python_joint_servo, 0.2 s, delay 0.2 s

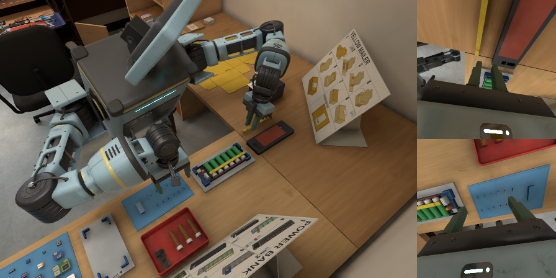R joints 130 35 -83 116 -79 97 -93, 436 -119 85, 0 0 -100, -9 -100 0, 92. L joints 143 67 -101 124 -70 81 -39, 417 255 73, -2 -25 -97, 100 -9 0, 22. Torso joints 325. Base. Camera 852 -282 802, -51 39 -77, 64 77 -4
right.servo_j([2.273, 0.607, -1.454, 2.024, -1.386, 1.690, -1.622])
right.gripper.move(0.092)
left.servo_j([2.496, 1.165, -1.762, 2.165, -1.223, 1.412, -0.676])
left.gripper.move(0.022)
torso.move(0.325)
base.move(0.000, 0.000, 0.000)

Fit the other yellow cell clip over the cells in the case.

right.servo_j([2.292, 0.609, -1.473, 2.022, -1.377, 1.677, -1.626])
left.servo_j([2.534, 1.364, -1.848, 2.183, -1.248, 1.460, -0.850])
torso.move(0.324)
